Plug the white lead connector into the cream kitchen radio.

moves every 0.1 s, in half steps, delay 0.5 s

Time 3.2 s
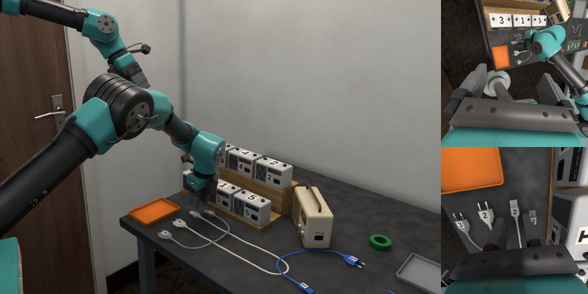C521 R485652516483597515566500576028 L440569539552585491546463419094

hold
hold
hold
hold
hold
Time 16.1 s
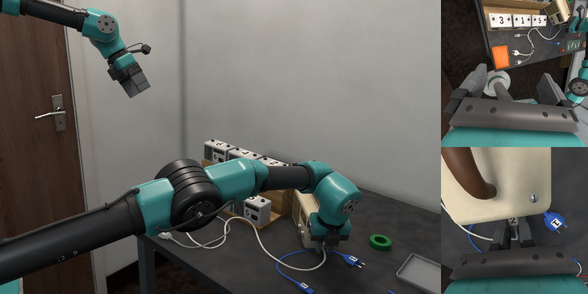C521 R571655466499595532600500503018 L440569539552585491546463419094

hold
R499502510502500501500
hold
hold
R500500508502500499506
R498498506
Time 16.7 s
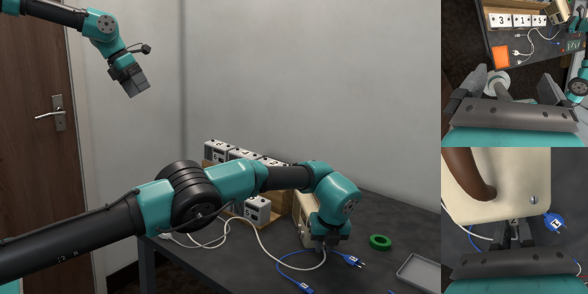C521 R571655466499595531600500504018 L440569539552585491546463419094

R498496506
R498492506
hold
R500496508 L500500500
hold
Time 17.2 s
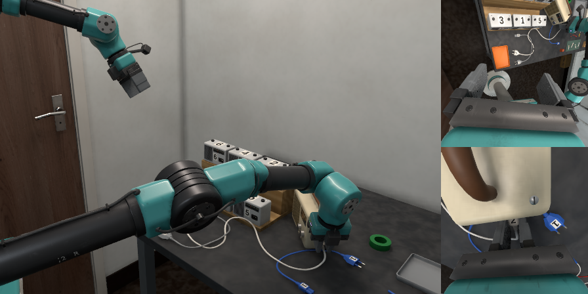C521 R571655466499595532600500504018 L440569539552585491546463419094

R498500506
hold
hold
R499500504500500500490
R498500506
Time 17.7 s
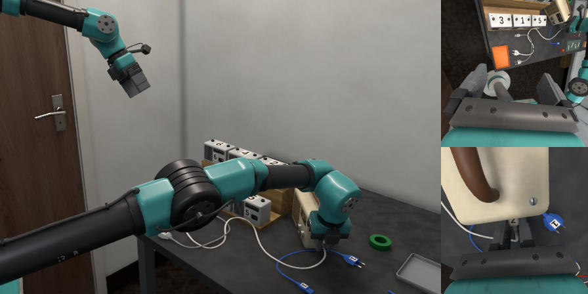C521 R571654467499595532600500504018 L440569539552585491546463419094

R499500510
R499500516
R499500518
R498500520502500501500
R498500520
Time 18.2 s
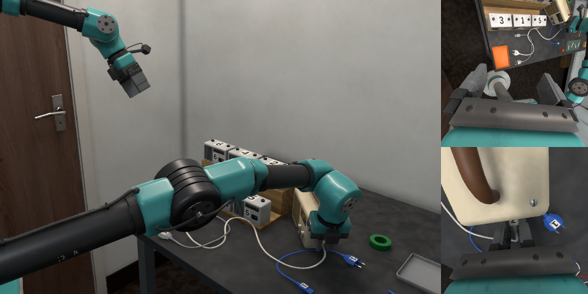C521 R571654467500595532600499504018 L440569539552585491546463419094

L500500500
hold
hold
hold
R499500518
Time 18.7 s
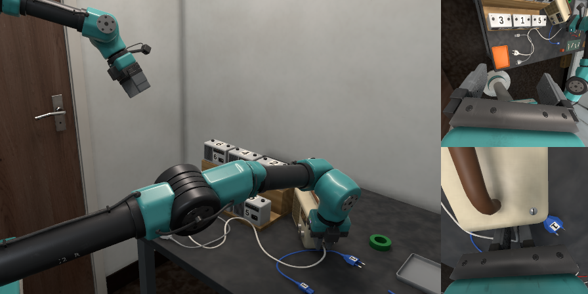C521 R571654468499595531600500504018 L440569539552585491546463419094

R498500522
hold
L499500502
hold
hold
R500500508
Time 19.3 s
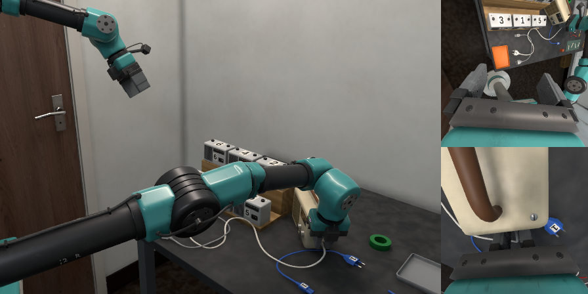C521 R571654469498595531600500504018 L440569539552585491546463419094

R499500502
R501500498
R499500498
R499500498
L500500500
hold
